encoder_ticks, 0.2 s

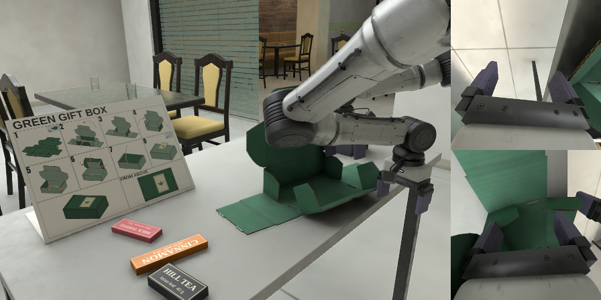R joints 64 19 -89 85 76 -85 -29, 481 -42 95, -20 -1 -98, -98 -8 19, 94. L joints 55 10 -107 108 49 -82 20, 282 -43 31, 2 0 -100, 100 8 2, 93. Torso joints 415. Base. Camera -226 707 458, 84 -43 -33, -46 -89 -3
2771,2262,1038,3011,2911,1078,1724,94,2675,2164,835,3271,2606,1117,2278,93,415,0,0,2048

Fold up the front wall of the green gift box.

2763,2258,1035,2998,2926,1071,1715,94,2703,2168,845,3293,2596,1094,2286,94,414,0,0,2048
